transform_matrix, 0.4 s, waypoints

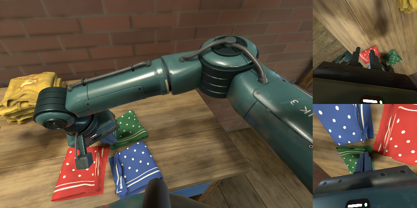R 360 137 856, 30 -20 -93, -41 86 -32, 1. L 281 348 1000, 7 -5 -100, 83 -55 9, 29. Base. Head 0 42. Camera 113 0 1226, 74 0 -67, 0 -100 0
right matrix: -0.862 -0.408 0.301 0.360 -0.476 0.857 -0.200 0.137 -0.176 -0.315 -0.932 0.856; gripper: 0.001
left matrix: 0.549 0.833 0.072 0.281 0.836 -0.546 -0.051 0.348 -0.003 0.088 -0.996 1.000; gripper: 0.029
base: 0.000 0.000 0.000
head: 0.001 0.733

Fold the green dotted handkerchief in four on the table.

right matrix: -0.868 -0.384 0.316 0.356 -0.463 0.856 -0.231 0.139 -0.182 -0.346 -0.920 0.849; gripper: 0.000
head: 0.001 0.736
